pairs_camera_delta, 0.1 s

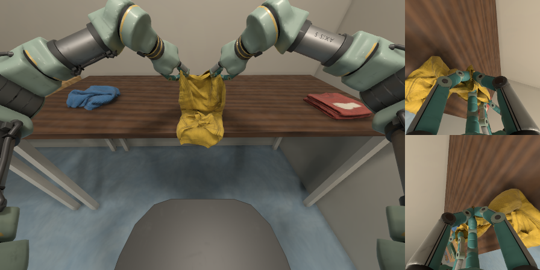R 61 -233 513, -34 1 94, -15 99 -6, 1, tips 0 -3 146, 6 6 148, -12 7 144. L -79 -233 513, 33 1 94, -15 -99 6, 4, tips 0 8 147, 9 -6 147, -9 -6 146. Base. Head 0 40. Camera 1133, 0 -76 -65

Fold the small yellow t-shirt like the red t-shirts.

R: position x=-1 y=-20 z=+24 rotation rx=+2.4 ry=+0.4 rz=+0.3 grip=+43 thumb thumb_x=+0 thumb_y=+31 thumb_z=-24 index index_x=-38 index_y=-24 index_z=-41 middle middle_x=+34 middle_y=-20 middle_z=-30 | L: position x=-2 y=-21 z=+24 rotation rx=+2.9 ry=-0.4 rz=-0.3 grip=+39 thumb thumb_x=+0 thumb_y=-33 thumb_z=-25 index index_x=-36 index_y=+22 index_z=-36 middle middle_x=+37 middle_y=+22 middle_z=-35
